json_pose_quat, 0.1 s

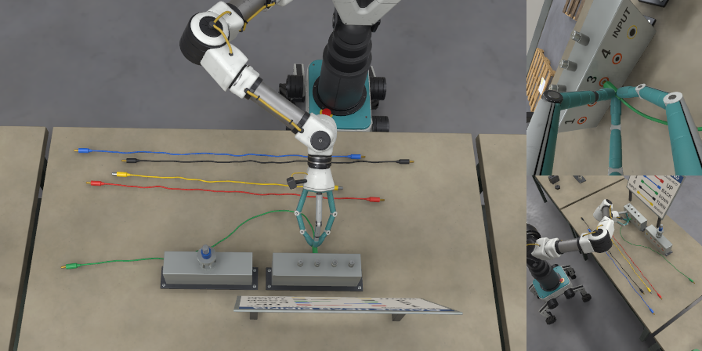R 749 -141 58, 75 0 -66, -66 0 -75, 3, tips 0 -5 197, 8 6 199, -6 6 199. Base. Camera 1345 -297 1703, -43 1 -90, -2 100 2
{"arm": {"position": [0.749, -0.141, 0.058], "rotation": [0.292, -0.644, 0.643, -0.293], "gripper": 0.003, "thumb": [0.000, -0.005, 0.197], "index": [0.008, 0.006, 0.199], "middle": [-0.006, 0.006, 0.199]}, "base": [0.000, 0.000, 0.000]}

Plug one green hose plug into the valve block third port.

{"arm": {"position": [0.760, -0.142, 0.060], "rotation": [0.296, -0.642, 0.642, -0.296], "gripper": 0.010, "thumb": [0.000, 0.006, 0.193], "index": [-0.011, -0.006, 0.190], "middle": [0.012, -0.007, 0.190]}}
